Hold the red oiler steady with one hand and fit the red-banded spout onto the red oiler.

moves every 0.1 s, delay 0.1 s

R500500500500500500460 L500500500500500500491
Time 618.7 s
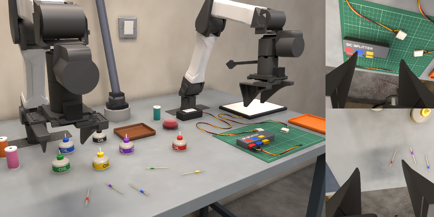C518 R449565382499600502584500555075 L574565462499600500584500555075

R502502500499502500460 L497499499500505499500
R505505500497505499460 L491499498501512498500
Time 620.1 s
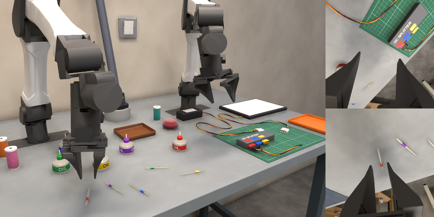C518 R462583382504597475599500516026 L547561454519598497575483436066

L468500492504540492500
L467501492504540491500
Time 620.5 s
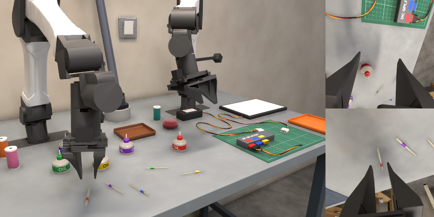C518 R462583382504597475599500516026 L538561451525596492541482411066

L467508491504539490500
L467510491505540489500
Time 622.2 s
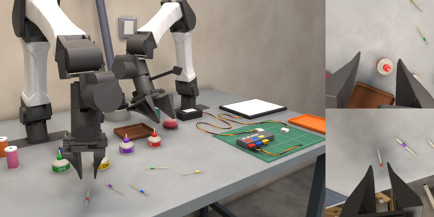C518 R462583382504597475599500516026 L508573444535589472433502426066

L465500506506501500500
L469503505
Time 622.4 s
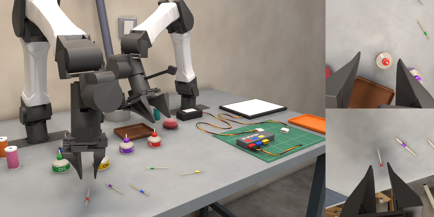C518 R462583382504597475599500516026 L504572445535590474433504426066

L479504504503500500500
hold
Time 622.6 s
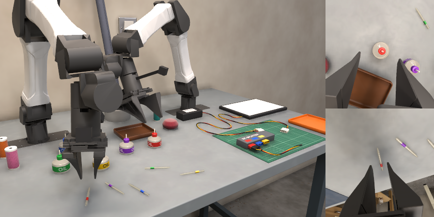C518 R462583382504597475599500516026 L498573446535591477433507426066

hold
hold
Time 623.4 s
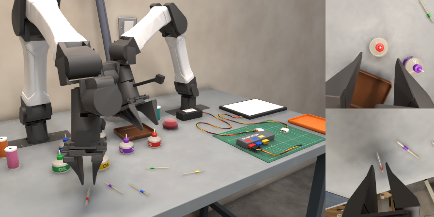C518 R462587381504595469599500513021 L499581444534591477433507426060

R500510500 L508522496
R501510501499500500500 L506517497
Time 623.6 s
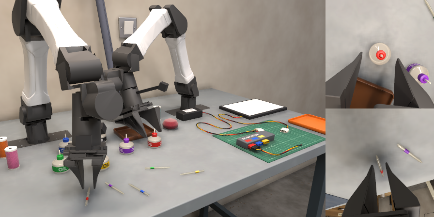C518 R462589381505595468599500513021 L500585443534591477433506426060

R500509501 L504512499
hold
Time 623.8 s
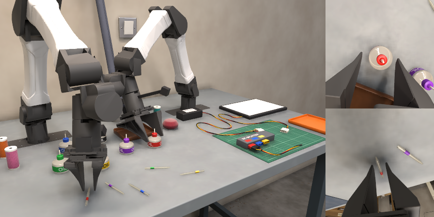C518 R462590381505594467599499513021 L501587443534591477433506426060

hold
hold
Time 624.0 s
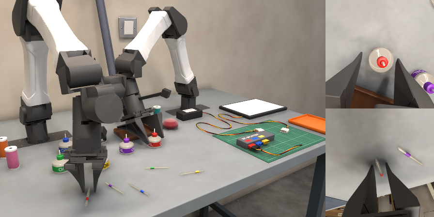C518 R462590381505594467599499513021 L501588442534591477433506426060

R500504501500500500497 L501503500501500500497
R500505501 L501503500501500500496
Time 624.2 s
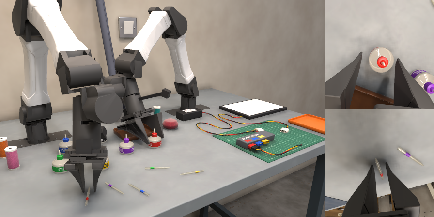C518 R462590381505594467599499513021 L501588442534591477433506426059

R499506502500500501497 L501503500501500500497
R499506502
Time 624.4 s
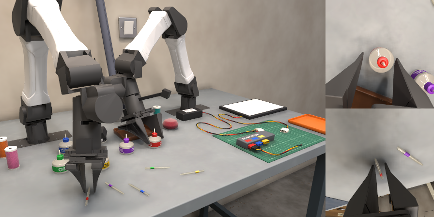C518 R463590381506594467599498513015 L501588442534591477433506426054

R498507502500501501497 L501502500500500500497
hold
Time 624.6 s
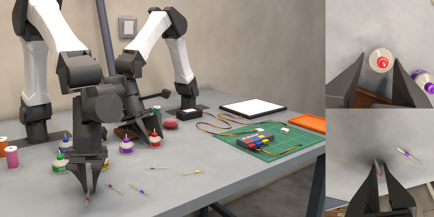C518 R463591381506594467599499513015 L501589442534591478433506426054

R497507502501500501497 L502502500501500500497
R497507502501500502500
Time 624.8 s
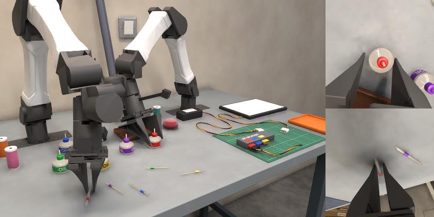C518 R463590380506594466599498512008 L501589442534591477433506426048

R497507503501500502497 L501502500501500500497
hold
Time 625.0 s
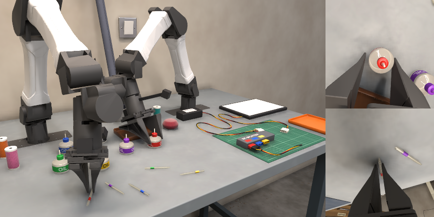C518 R463590380506594466599498513004 L502589442534591478433506426045

L500501500500500500497
hold
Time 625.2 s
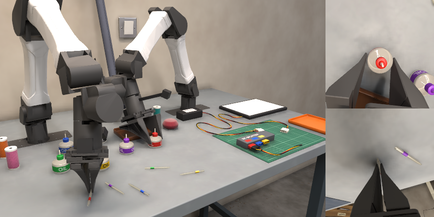C518 R463590380506594466599498512004 L501589442534591477433506426042

R497507503 L501501500501500500497
R497503503 L502502500501500500496
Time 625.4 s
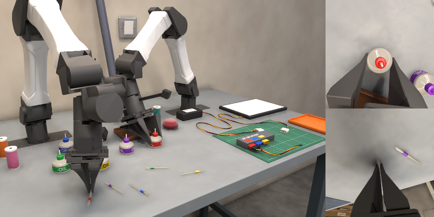C518 R463591380506594466599498513004 L501589442533591477433506426041

R497495503 L501501500500500500494
R498483505503500502500
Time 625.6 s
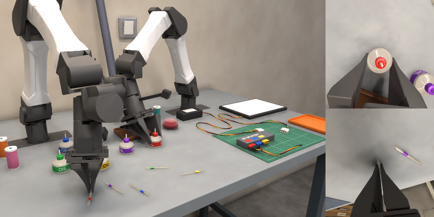C518 R463590381506594466599498513004 L502589442533591478433506426041

R501467506504501500500 L501502500
R507455510508502496500
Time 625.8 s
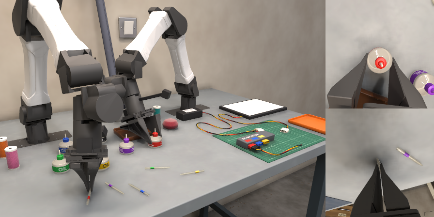C518 R462589382504595468599499512004 L501589442533591477433506426041

R513452520516503493500
R519458531525504490500 L501502500
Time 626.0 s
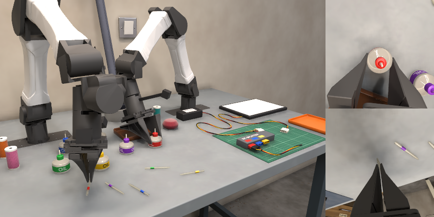C518 R463581383506596474599497511004 L501589442533591477433506426041

R523468540532506488500 L501503499
R525478544536509488500
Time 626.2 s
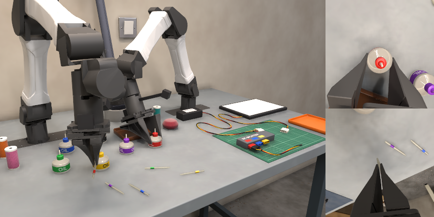C518 R467573389512599488599489508004 L501589442533591477433506426041

R527484546539511489500 L501503500
R528485545540512489500
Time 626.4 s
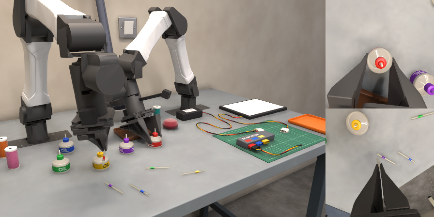C518 R471570397519598509598481499004 L501589442533591477433506426041

R527484544540512490500 L501504500
R527483544540512491500
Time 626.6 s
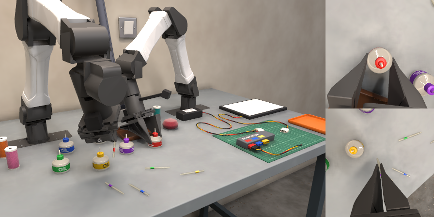C518 R476568405526592531597477488004 L501589442533591477433506426041

R528483543540512493500 L502504500
R528484544540512495500
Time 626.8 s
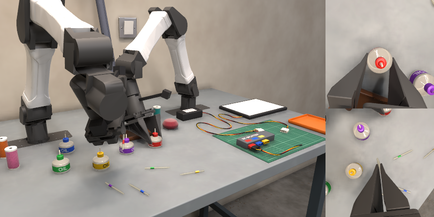C518 R480565413533581549594476476004 L501589442533591477433506426041

R528487547541510497500 L501505500
R528490546540508499500
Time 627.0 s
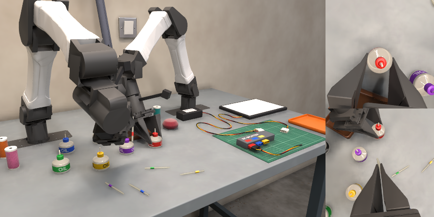C518 R485562420539566564591481464004 L501589442533591477433506426041

R528495541536505501500
R526501533528502502500
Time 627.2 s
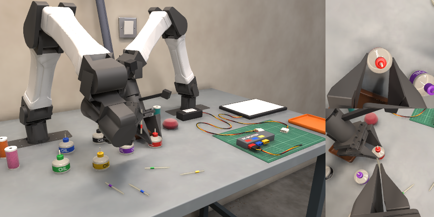C518 R490561428543549576590489457004 L501589442533591477433506426041

R522507525518499502500
R516509517510498501500
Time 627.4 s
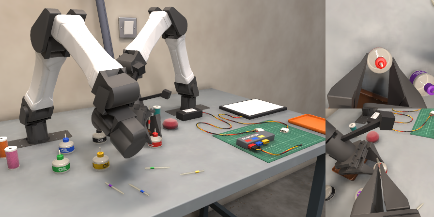C518 R494561434543537582589496455004 L501589442533591477433506426041

hold
hold
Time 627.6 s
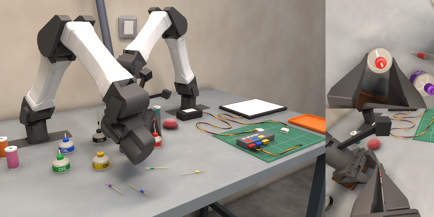C518 R497562436542533585590499456004 L501589442533591477433506426041

R502501501
hold
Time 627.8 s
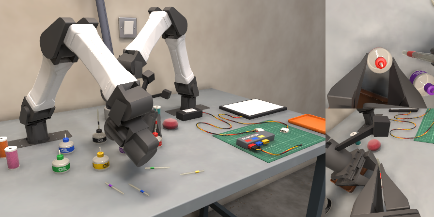C518 R497563437541533585590500456004 L501589442533591477433506426041

R501501503501499500500
R500503509501496499500
R498503513501495498500
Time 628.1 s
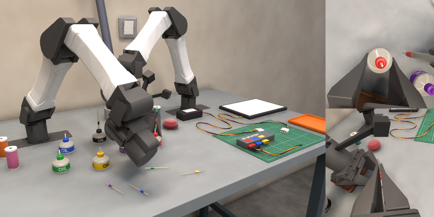C518 R497563438540533586591500458004 L501589442533591477433506426041

R497503515501494498500
R496504514502495499500
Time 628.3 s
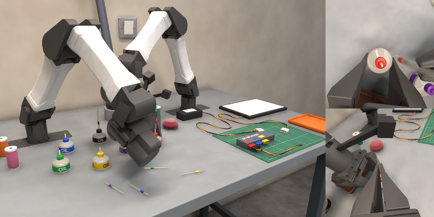C518 R496563440537532587592498461004 L501589442533591477433506426041

R496505513
R497504510501498500500
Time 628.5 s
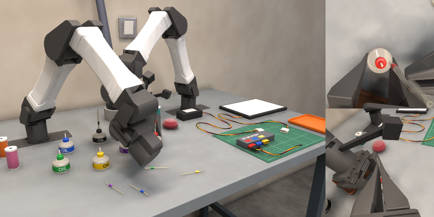C518 R496564442535531588593498463004 L501589442533591477433506426041

R498503507
hold
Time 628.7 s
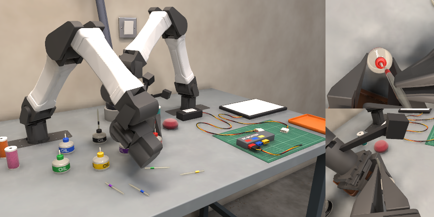C518 R495565444535531589593499464004 L501589442533591477433506426041

R500499502
hold
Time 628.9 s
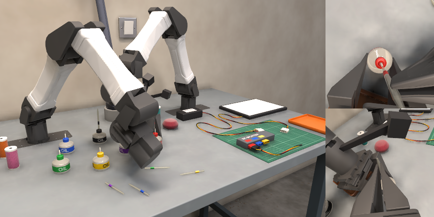C518 R495565444534531589593499464004 L501589442533591477433506426041

hold
R503500501
R504502500
R504504500
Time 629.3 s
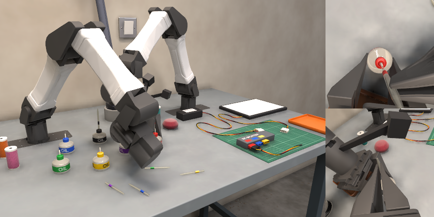C518 R495565444534531589593498464004 L501589442533591477433506426041

R502506500500499500500
R501506500
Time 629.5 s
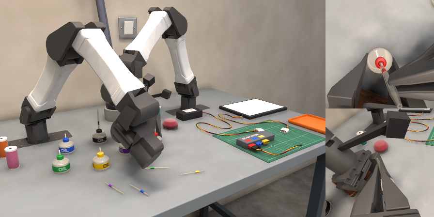C518 R496566444535531589593498464004 L501589442533591477433506426041

hold
hold
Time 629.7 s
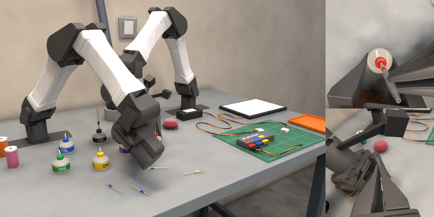C518 R496566444534531589593498465004 L501589442533591477433506426041

hold
R497517501497497502500
R493529501494495503500
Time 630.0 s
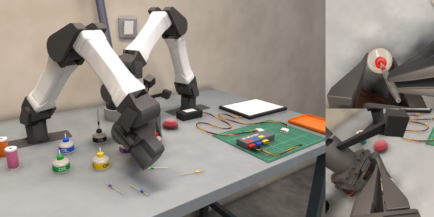C518 R496566444534531589593498464004 L501589442533591477433506426041

R489540502490492503500
R486550502488491504500
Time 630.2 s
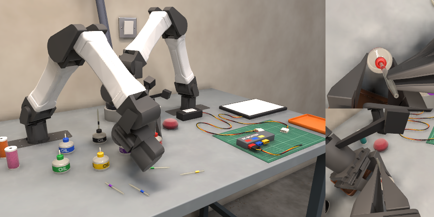C518 R495568443534531589594498465004 L501589442533591477433506426041

R482560502485489505500
R478568503483487507500
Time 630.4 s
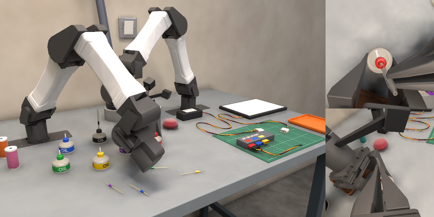C518 R495569443534532589594497465004 L501589442533591477433506426041

R478566502
R479559501485488507490
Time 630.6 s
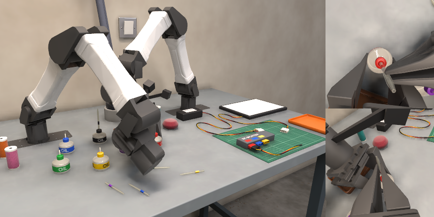C518 R495571443533533588594497466005 L501589442533591477433506426041

R484546503488490506500
R488531502490493504500
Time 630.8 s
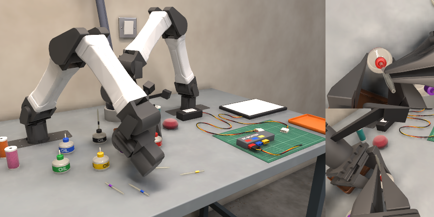C518 R495571444533532589594497466004 L501589442533591477433506426041

R492518501494496502500
R497505501497499499500
R501492501500501497500
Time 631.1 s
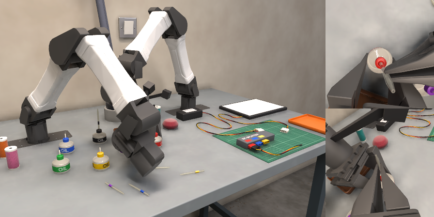C518 R495571444534531589594498465003 L501589442533591477433506426041

R503482499502503496500
R504480500503503496500 L501506501
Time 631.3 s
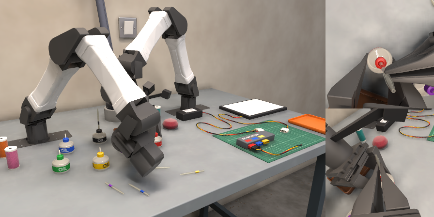C518 R496570443535530589593497464003 L501589442533591477433506426041

L501506501
hold
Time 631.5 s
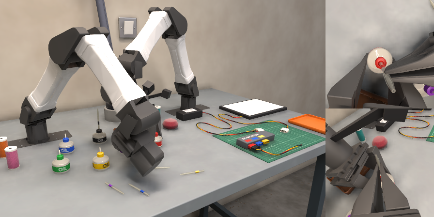C518 R496570443535530588593496464003 L502588442534591476433506426041

R503482500
R503484500
R500494501501500499500
R496505501498498501500
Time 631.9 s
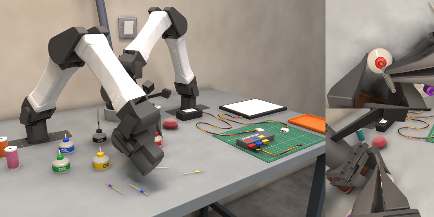C518 R496570443536531588593495464003 L502588442535591476433506426041

R493516502495496503500
R490527502493494504500
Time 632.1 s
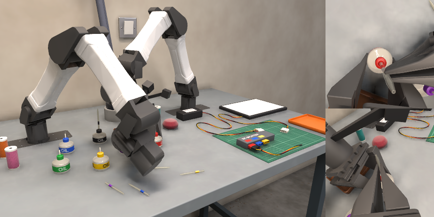C518 R495570443535532588594496465003 L501589442533591476433505426041

R487537502490492505500
R484547501488490507500
R480558501485488508500
R477567502483486510500
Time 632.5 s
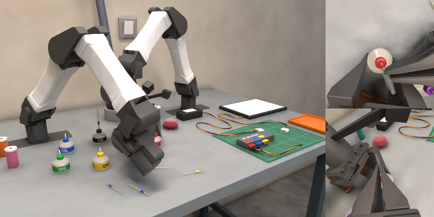C518 R495571443534532588594496466003 L501589442533591476433505426041

R477568502482486510500
R477565500483487509500
R481556499485489508500
R485545501488490506500
R489534501491493505500
R493523500494495503500
R496513500496497501500
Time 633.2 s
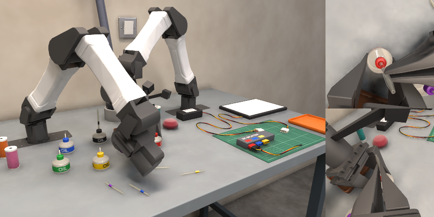C518 R495571443534531589594496465003 L501589442533591476433506426041

R500501500499499499500
R503491499502501498500
R506482497504504497500
R506481498505504498500
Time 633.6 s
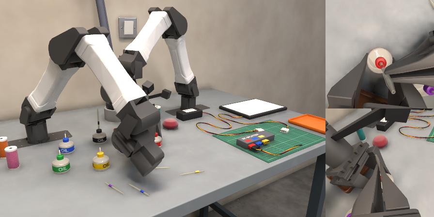C518 R495570443535531589594495465003 L502589442534591476433506426041

hold
hold
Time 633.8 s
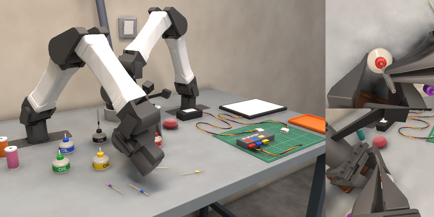C518 R496570443535531588593495465003 L502588442534591476433506426041

R501496500501501499500
R498509500498498501500
R494521501494495503500
R490533500491493504500
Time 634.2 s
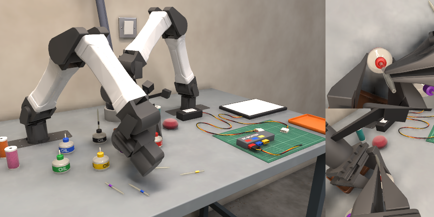C518 R495570443534531589594495466003 L501589442534591476433505426041

R486544500488491506500
R482556500485489508500
R477568498482487509500
R473578499479484511500
R472580499
